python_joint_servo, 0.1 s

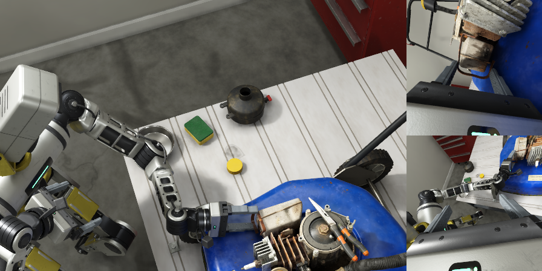R joints 97 40 -37 109 -60 89 21, 327 -69 550, 11 76 -64, 92 -32 -23, 110. L joints 45 13 -46 84 -38 -79 167, 650 193 260, 85 51 -13, -5 -17 -98, 73. Torso joints 259. Camera 966 -480 1823, -30 46 -83, 89 45 -7
right.servo_j([1.697, 0.706, -0.654, 1.907, -1.051, 1.555, 0.363])
right.gripper.move(0.110)
left.servo_j([0.785, 0.227, -0.803, 1.467, -0.660, -1.382, 2.917])
left.gripper.move(0.073)
torso.move(0.259)

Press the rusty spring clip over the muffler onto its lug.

left.servo_j([0.762, 0.201, -0.721, 1.429, -0.695, -1.306, 2.882])
left.gripper.move(0.063)
